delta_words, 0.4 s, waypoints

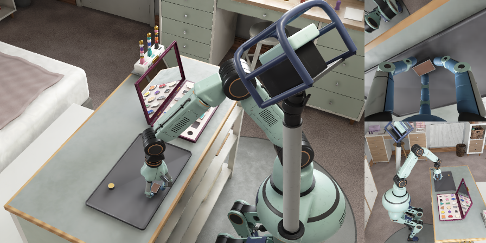R -75 1250 951, -1 100 0, -99 -1 -13, 42, tips 0 -29 147, 25 14 147, -25 14 147. Base. Camera 1272, 2 69 72, 100 -2 0

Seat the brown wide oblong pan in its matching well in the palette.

R right 0 close 16t500506500i493496500m507496500 B500500500
